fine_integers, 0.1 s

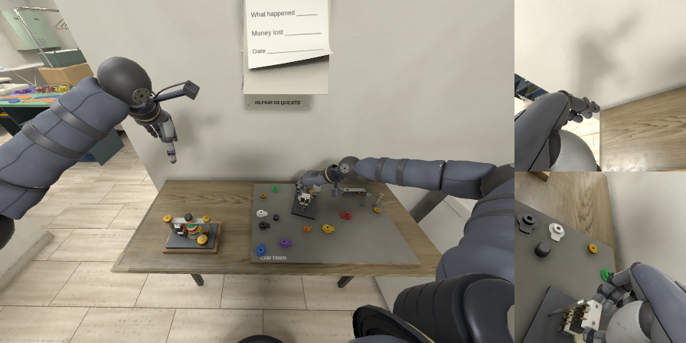R 518 -398 966, 11 -7 -99, 73 68 3, 29, tips 15 24 125, 21 70 126, 4 66 125, -12 62 122, -28 65 110. L 609 51 1243, 0 0 -100, -100 0 0, 96, tips 15 12 123, 21 -106 124, 4 -106 125, -13 -107 122, -28 -104 102. Base. Camera 130 -30 1511, 71 -27 -65, -35 -94 0
51814,-39820,96603,11995,27647,-386,2887,1492,2440,12490,2131,7040,12578,420,6614,12513,-1242,6233,12157,-2775,6471,10953,60893,5079,124281,22222,-22199,-9,9600,1502,1198,12309,2111,-10564,12424,398,-10618,12530,-1255,-10691,12154,-2815,-10436,10223,0,0,0

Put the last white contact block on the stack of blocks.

51855,-39839,96166,12003,27634,-373,2493,1515,2723,12410,2112,6761,12513,422,6629,12511,-1243,6228,12159,-2777,6555,10954,60907,5078,124273,22219,-22200,-14,9600,1501,1196,12309,2111,-10564,12424,398,-10617,12530,-1256,-10692,12153,-2816,-10435,10223,-3,-3,1
